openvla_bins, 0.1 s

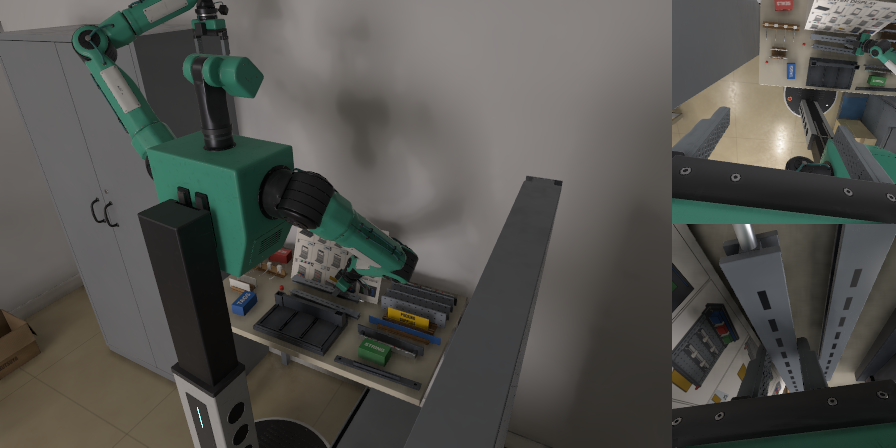R 5 274 1811, -39 57 72, -50 53 -69, 28. L -404 -546 1469, 4 88 47, 83 24 -51, 110. Base. Camera 1149, -4 -88 -48

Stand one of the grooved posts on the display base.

125 124 123 129 126 124 0 128 128 128 128 128 128 255 128 128 128
